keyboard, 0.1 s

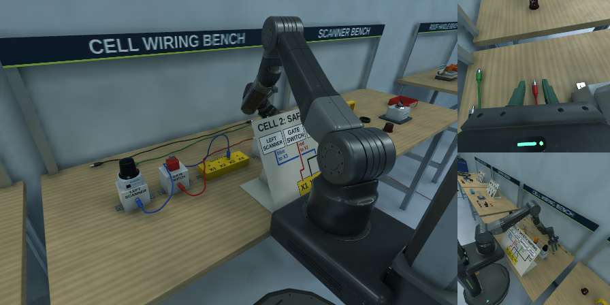R 249 483 1155, 62 71 35, 49 0 -87, 34. Base. Camera 553, 1 51 86, 100 -2 0

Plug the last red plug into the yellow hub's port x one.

> f5 x3
